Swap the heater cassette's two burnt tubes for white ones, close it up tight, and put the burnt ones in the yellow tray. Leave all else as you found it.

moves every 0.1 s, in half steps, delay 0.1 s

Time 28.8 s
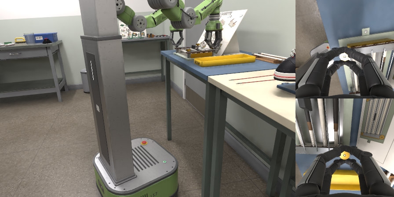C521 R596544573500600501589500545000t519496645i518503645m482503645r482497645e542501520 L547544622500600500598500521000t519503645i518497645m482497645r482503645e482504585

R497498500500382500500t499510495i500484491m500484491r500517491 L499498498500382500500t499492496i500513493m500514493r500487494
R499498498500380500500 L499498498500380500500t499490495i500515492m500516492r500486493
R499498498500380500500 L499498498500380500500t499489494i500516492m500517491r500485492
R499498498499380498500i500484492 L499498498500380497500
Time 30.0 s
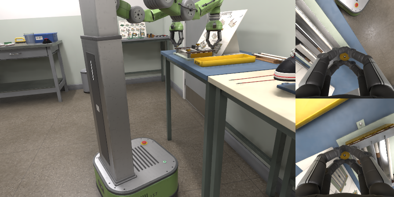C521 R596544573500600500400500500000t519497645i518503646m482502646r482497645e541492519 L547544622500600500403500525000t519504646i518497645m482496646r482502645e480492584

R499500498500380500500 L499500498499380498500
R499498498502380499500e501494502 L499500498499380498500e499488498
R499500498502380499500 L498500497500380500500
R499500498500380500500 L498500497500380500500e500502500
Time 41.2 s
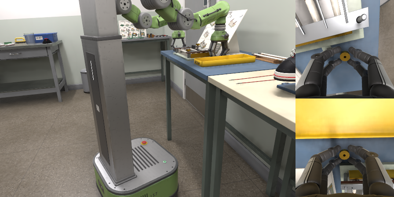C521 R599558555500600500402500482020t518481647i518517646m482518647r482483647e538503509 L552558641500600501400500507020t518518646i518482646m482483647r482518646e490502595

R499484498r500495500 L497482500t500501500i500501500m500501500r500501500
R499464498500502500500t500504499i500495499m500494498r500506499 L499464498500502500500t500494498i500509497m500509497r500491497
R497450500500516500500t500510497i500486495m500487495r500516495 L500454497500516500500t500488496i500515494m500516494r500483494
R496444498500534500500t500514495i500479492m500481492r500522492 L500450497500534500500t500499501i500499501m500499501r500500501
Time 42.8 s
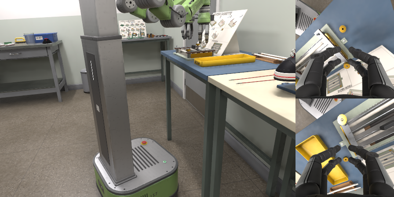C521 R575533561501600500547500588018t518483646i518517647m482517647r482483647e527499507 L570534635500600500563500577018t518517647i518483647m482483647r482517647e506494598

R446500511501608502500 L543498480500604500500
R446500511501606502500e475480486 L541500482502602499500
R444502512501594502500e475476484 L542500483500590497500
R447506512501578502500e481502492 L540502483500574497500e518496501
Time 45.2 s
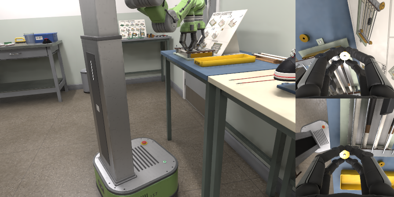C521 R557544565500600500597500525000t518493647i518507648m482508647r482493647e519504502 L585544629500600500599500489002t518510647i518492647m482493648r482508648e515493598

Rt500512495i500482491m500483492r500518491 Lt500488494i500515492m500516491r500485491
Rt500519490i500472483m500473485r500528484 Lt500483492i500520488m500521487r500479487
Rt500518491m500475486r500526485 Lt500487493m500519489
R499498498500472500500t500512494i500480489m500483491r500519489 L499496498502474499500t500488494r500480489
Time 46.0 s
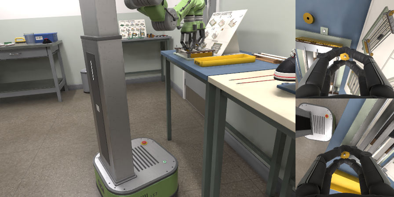C521 R557544565500600500559500581000t519497646i518504646m482502645r482496646e518501502 L585545629500600500584500554000t519503645i518497645m482497645r482503645e515493597

R499498498502380499500t499517490i500472482m500476485r500528482 L497496500500380500500t499485491i500522486m500524485r500476485
R499498498500380500500i500471482 L497496500500380500500t499484490i500524485m500526484r500475484
R499498498499380498500 L497496500500380500500e503496500
R499498498500380500500m500476485 L497496500500380500500
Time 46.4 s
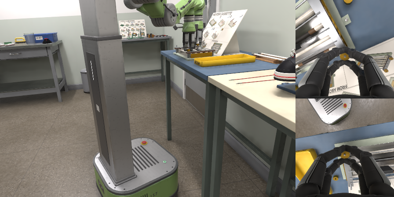C521 R557544565500600500473500596000t519497645i518504647m482502645r482496646e518497501 L585545629500600500510500599000t519504645i518498644m482497645r482503645e515491597

R499498498500380500500 L497496500500380500500i500523486
R499498498502380499500e498476497 L497496500500380500500r500476485e501494502
R499498498502380499500i500471481 L497498500500380500500
R499498498500380500500e500490500 L499498498500380500500t499484491e501496502
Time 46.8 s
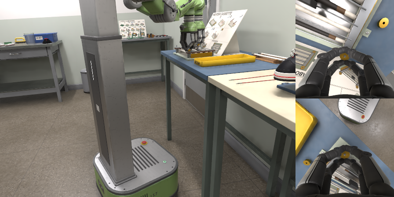C521 R557544565500600500408500539000t519497645i518505647m482502645r482496646e517492500 L585545629500600500429500570000t519503644i518497645m482497646r482502645e515491597

R499498498500380500500 L499496498500380500500
R499498498502380499500e500502500 L499498498498380501500
R499500498502380499500 L497498500500380500500
R499500498502380499500e501498502 L496498498500380500500e500494500
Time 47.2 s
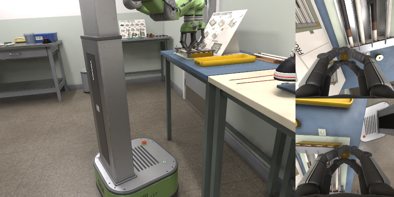C521 R557544565500600500412500453000t519498645i518505647m482502645r482495647e517491500 L585544629500600500401500489000t519504645i518497645m482496646r482503645e515489597

R499498498500380500500e501506502 L496498498500380500500
R499498498499380498500 L499498498500380500500
R499500498502380499500e501500502 L499498498500380500500r500476485
R499498498502380499500e501504502 L496498498499380498500t499483490e501492502
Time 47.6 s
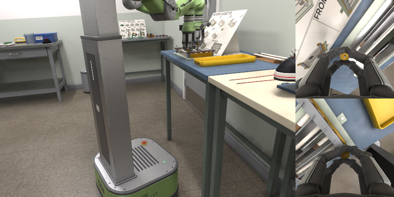C521 R557544565500600500481500402000t519498645i518505647m482502644r482495647e517491500 L585544629499600500447500415000t519504645i518498645m482496646r482502645e515486597

R499498498500380500500 L497498500500380500500
R499500498500380500500e502500503 L499498498500380500500e504494502
R499500498500380500500i500470481 L498498497502378499500
R499498498500380500500e501502502 L498498497500380500500
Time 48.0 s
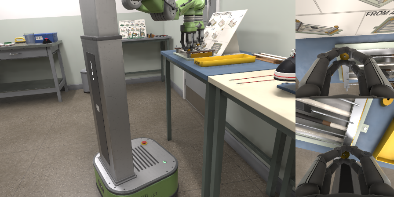C521 R557544565500600500565500424000t519498645i518506647m482501644r482495647e517491500 L585544629500600500533500406000t519504645i518498645m482496646r482502645e514485597

R499500498500380500500 L499498498500380500500
R499498498500406500500t499513493i500473483m500480488r500526484e501504502 L499498498500406500500t499485492i500520488m500525485r500480488
R499496498500454500500t500502497i500487491m500493495r500513492 L499496498500454500500t500495497i500508495m500511493r500493495
R499498498500514500500t500490501i500504498m500509501r500497498 L499496498500516500500t500507501i500492501m500495499r500508501e501486502
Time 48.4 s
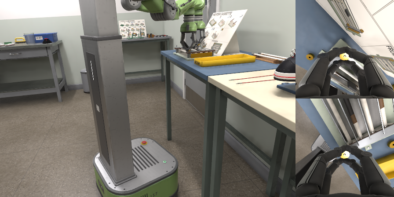C521 R557544565500600500598500478000t519498644i518505647m482501644r482494647e517492500 L585544629500600500583500445000t519504645i518498644m482496646r482502644e514483597

R499496498500574500500t499486502i500511499m500515502r500490499 L499496498500574500500t500511501i500486502m500489500r500514502
R497496500502608499500t499487503m500514503r500488501 L499494498502608499500t499513502i500485503m500485502r500515503
R497498500502620499500i500511502m500512503r500489502 L496496498502618499500i500487502m500487502r500513502
R497500500500620500500i500504501m500504501 L496500498500620500500t500502501i500496501m500493501r500504501
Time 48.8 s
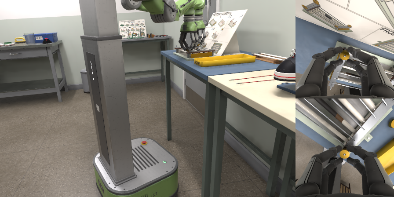C521 R557544565500600500562500421015t518484647i518515646m482515647r482485646e517495500 L585544629500600500529500404017t518516646i518484647m482484646r482516647e514483597

R499498498500620500500m500501500r500499500e504512505 L499500498500620500500m500499500e505514504
R499500498500620500500i500499500r500501500 L500500500500620500500t500499500i500502500m500502500r500498500
R499500498500620500500t500501500m500499500 L497498500500622500500
R499498498500620500500 L499496498500620500500m500502500
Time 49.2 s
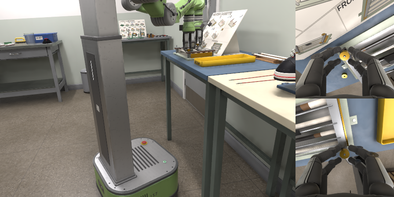C521 R557544565500600500477500403017t518484647i518516647m482517647r482483647e518498501 L585544629500600500443500418016t518516647i518483647m482483647r482517647e514486597

R499498498500620500500 L499498498500620500500
R499498498500620500500 L499498498500620500500
R497500500500618500500e504508505 L497498500500620500500e504514502
R497500500500618500500 L497498500500620500500
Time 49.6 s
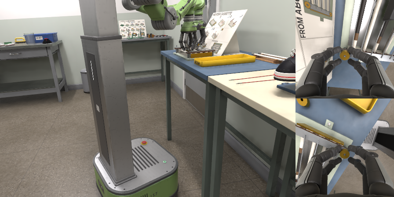C521 R557544565500600500410500457015t518484647i518516647m482516647r482484647e518501501 L585544629500600500400500493016t518516647i518484647m482484647r482516647e515488597

R499498498500620500500 L499498498500620500500
R499498498501620502500 L499498498500618500500
R499500498501620502500e502502503 L498500497500618500500
R500500500500620500500 L499498498500620500500
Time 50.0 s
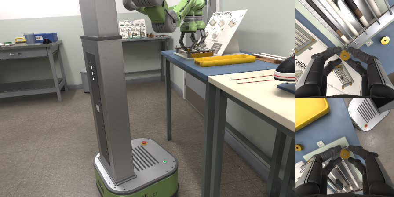C521 R557544565500600501410500543015t518484647i518516647m482516647r482484647e519504502 L585544629500600499431500573016t518516647i518484647m482484647r482516647e515490597

R499500498498620501500e501498502 L499496498502620499500
R497498500500618500500e502498503 L497498500502620499500e500502500
R499498498500618500500 L496500498500620500500
R499498498500620500500e501502502 L497498500500620500500
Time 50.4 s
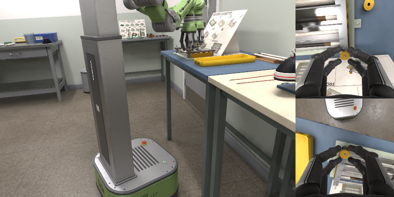C521 R557544565500600500477500597015t518484647i518516647m482516647r482484647e519505502 L585544629500600500514500599016t518516647i518484647m482484647r482516647e515491597

R499500498500620500500e500494500 L499498498500620500500
R497500500500620500500t500505500i500495500m500494500r500505500 L499498498502620499500t500495500i500505500m500505500r500494500
R499498498500620500500e500502500 L499498498502620499500
R499498498502620499500t500505500i500495500m500494500r500505500 L499500498500620500500t500495500i500506500m500505500r500494500
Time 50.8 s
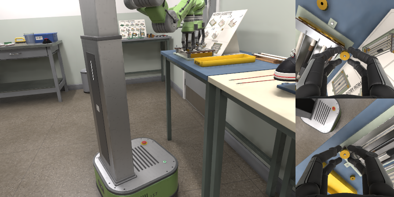C521 R557544565500600500562500579009t518488647i518513647m482512647r482487647e519504503 L585544629500600500586500551009t518512647i518487647m482487647r482513647e515492597

R499502498500620500500t500505500i500495500m500494500r500505500 L498502497500620500500t500495500i500506500m500505500r500494500
R499502498501594502500t500501500i500495500m500494500r500505500 L499500498500594500500t500495500i500506500m500505500r500494500
R499500498500546500500i500495500m500494500r500505500 L499498498500546500500t500495500i500506500m500505500r500494500
Rt500502499i500499499m500498499r500501499 Lt500499499i500502499m500501499r500498499
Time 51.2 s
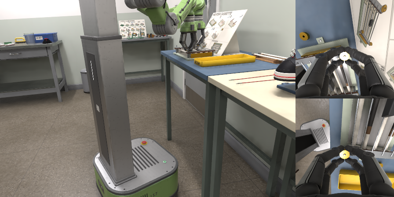C521 R558544565500600500597500525001t518490647i518508647m482507647r482492647e519507503 L585544629500600500599500489000t518507647i518492647m482492647r482507648e515493598

R497500500500500500500t500509496i500490495m500489494r500510495 Lt500493496i500512494m500511495r500488494
Rt500515493i500483490m500481489r500518490 Lt500487492i500520488m500519489r500480488
R499498498t500514493i500481489m500479488r500520489 Lt500487493i500521488m500519489r500479488
R499496498502474499500t500512494i500484491m500481490r500517491 L497498500502474499500t500488494i500519490m500517491r500481490
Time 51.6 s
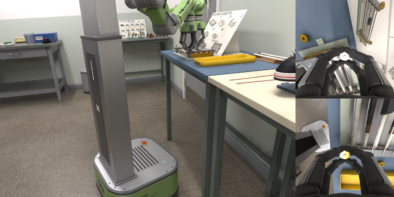C521 R557545565500600500597500525000t518494646i518505645m482505646r482494645e519507503 L585545629500600499599500489000t519505645i518494646m482495645r482505646e515493598

R499496498502426499500t500511495i500485493m500483491r500516492 L497496500502426499500t500490495i500517491m500515492r500482491
R499498498500392500500t500510495m500484491 L497496500500392500500t500489495i500518491m500514493r500483491
R499498498500380500500m500485492 L499496498500380500500t499489495i500517491m500515492r500482490
R498498497500380500500t499511495i500485492m500483491r500516492e496472495 L499496498500380500500t499488494i500518490m500518491r500481489e503496500
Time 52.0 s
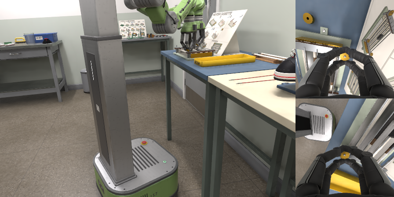C521 R557544565500600500558500581000t519497645i518503644m482502645r482496645e519505502 L585545629500600500584500554000t519504645i518498645m482496644r482502645e515492597

R498498497500380500500t499512494i500482490m500481489r500518490 L499496498500380500500t499487493i500519489m500519490r500481488
R499498498500380500500t499512493i500481489m500480488r500519489 L497496500500380500500
R499498498502380499500t500513493 L497496500500380500500m500520489
R499498498502380499500i500481490r500519490 L497496500500380500500r500481489
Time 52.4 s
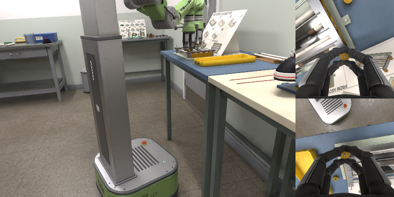C521 R557544565499600500473500596000t519497645i518503644m482503645r482496644e518500501 L585545629500600500510500599000t519504645i518498645m482496645r482502645e515491597

R499498498500380500500 L497496500500380500500e502494499
R499498498499380498500 L497498500500380500500
R499498498502380499500 L499498498500380500500
R498500497502380499500 L499498498500380500500m500520489
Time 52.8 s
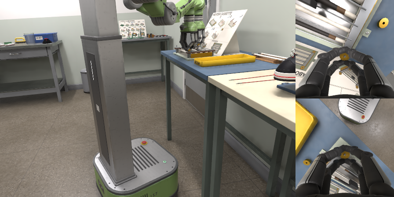C521 R557544565500600500408500539000t519497645i518504645m482502645r482496645e518495500 L585545629500600500429500570000t519504645i518498645m482496645r482502645e515490597

R499500498500382500500 L497498500500380500500e501496502
R499500498500380500500 L497498500500380500500
R499500498502380499500 L499498498500380500500
R499500498502380499500e499496498 L497498500500380500500
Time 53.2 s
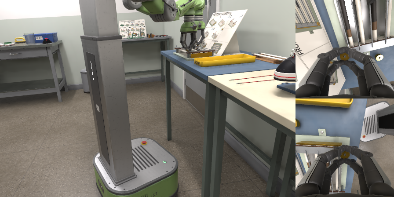C521 R557544565499600500412500453000t519498645i518505646m482502645r482496645e517492500 L585545629500600500401500489000t519504645i518498645m482496645r482502645e515488597

R499500498500380500500 L496498498499380498500
R499500498500380500500e501502502 L499498498500380500500
R499500498502380499500i500479488m500481489 L499498498500380500500e502496503
R499500498502380499500r500521488e500506500 L499498498500380500500
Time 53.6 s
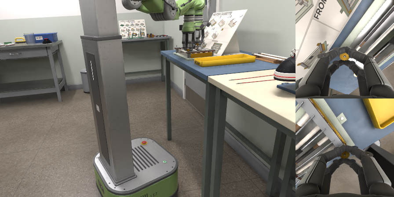C521 R557544565500600500481500402000t519498645i518505646m482501645r482495646e517491500 L585544629500600500447500416000t519505645i518498645m482496645r482502645e515486597

R499500498502380499500 L498498497500378500500
R500500500500380500500e501504502 L499498498500380500500
R499500498500380500500 L499498498500380500500
R499500498500380500500e501498502 L497498500502380499500e503492500
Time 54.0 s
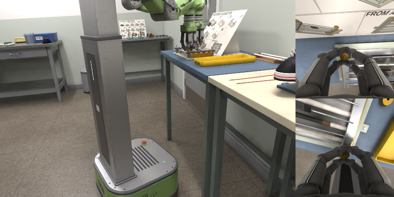C521 R557544565500600500565500424000t519498645i518505646m482501644r482494646e517491500 L585544629499600499533500405000t519505646i518498645m482495645r482502645e515483597

R499500498500380500500e501502502 L499498498502380499500e499502498
R497498500500406500500t499509495i500481490m500484491r500520489 L499498498500406500500t499488494i500516491m500517491r500484491
R497498500500454500500t499500498i500492496m500497497r500508495 L499496498500454500500t500497498i500504497m500506496r500496497
R497498500500514500500t499490501i500506500m500510501r500495499 L499496498500514500500t500507500i500491501m500494500r500509501e500486500
